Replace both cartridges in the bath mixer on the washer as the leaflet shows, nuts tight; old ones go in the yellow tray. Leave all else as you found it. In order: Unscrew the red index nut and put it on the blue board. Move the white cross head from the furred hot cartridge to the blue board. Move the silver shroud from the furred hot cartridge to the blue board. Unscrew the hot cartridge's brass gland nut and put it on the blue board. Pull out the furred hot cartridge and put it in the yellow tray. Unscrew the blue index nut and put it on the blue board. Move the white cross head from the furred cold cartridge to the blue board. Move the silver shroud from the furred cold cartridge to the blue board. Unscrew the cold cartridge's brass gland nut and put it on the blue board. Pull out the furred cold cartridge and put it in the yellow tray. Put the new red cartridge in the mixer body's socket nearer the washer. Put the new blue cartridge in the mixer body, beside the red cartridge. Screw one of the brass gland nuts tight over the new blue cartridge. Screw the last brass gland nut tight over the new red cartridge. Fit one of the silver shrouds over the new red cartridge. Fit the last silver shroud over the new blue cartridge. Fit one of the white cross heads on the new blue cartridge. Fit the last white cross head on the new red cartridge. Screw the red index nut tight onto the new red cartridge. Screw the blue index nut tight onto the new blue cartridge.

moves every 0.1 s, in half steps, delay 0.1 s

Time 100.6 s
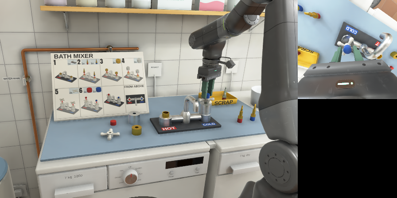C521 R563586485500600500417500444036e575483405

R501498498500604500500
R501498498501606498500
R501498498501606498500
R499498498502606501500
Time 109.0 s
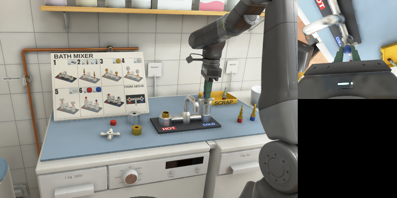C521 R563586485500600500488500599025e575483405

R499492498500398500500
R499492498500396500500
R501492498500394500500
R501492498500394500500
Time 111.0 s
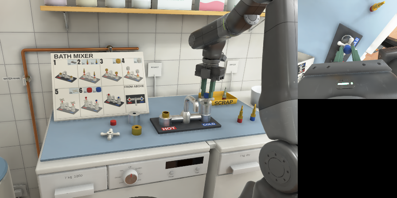C521 R563585485500600500586500449025e575482404

R501498496500394500500
R501500496500402500500
R501498498500440500500
R499498498
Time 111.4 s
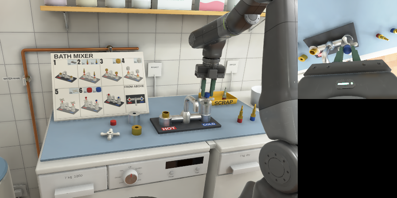C521 R563585485500600500599500513025e575482404

hold
R501500498500500500500
hold
hold
R499484496
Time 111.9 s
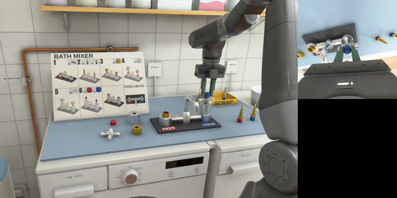C521 R563585485500600500599500514025e575482404

R502470499500504500500
R518472511500522500500
R537488529500544500500
R556510545500558500500
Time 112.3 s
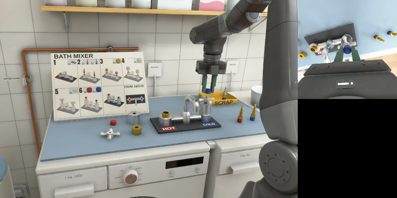C521 R566580487500600500600500502025e577483405

R569528557500566500500
R574538561500572500500
R575544559501576498500
R571550556501578498500
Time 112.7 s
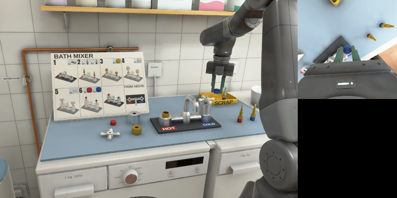C521 R581587500500600499587500451025e580489419

R567554555502578499500
R566560554502574499500
R561564549502570501500
R548566537500564500500
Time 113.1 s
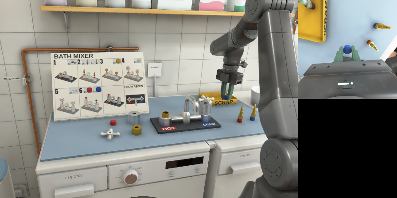C521 R596600513500600499546500411025e586498434

R533564524501554498500
R516554511502532499500
R504538501502512501500
R501518498
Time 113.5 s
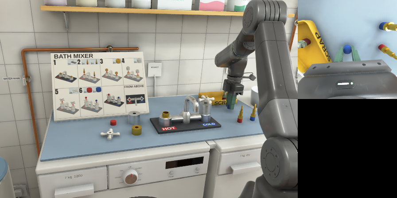C521 R602614518500600500514500401025e587505441

hold
hold
R501500498500500500519
hold
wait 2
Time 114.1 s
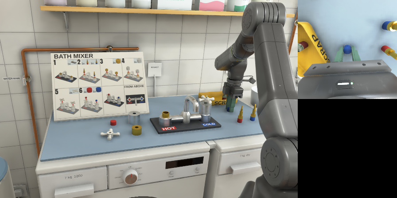C521 R602615518500600500513500401025e588505442

hold
R499498498
R499482498
R499454498
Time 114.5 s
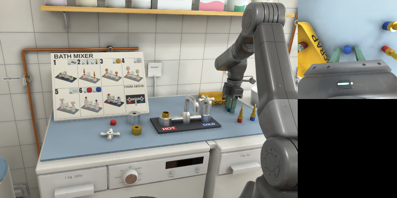C521 R602615518500600500513500401044e587505441

R489432488500506500508
R470424473500514500500
R454424458500522500500
R440430447500528500500
